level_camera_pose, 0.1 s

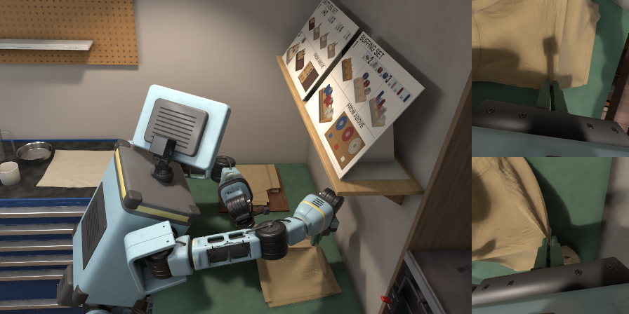R 347 1127 1114, -12 99 1, 97 12 22, 4. L 129 1120 1062, 39 92 -7, 17 -15 -97, 5. Base. Camera 1241, 2 56 83, 100 -4 0
R587782529488599501597512522004 L532780516539592493517485403005 B500500500

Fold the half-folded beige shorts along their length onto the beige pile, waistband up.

R587781529488599501597511522002 L532779516539592493517485403007
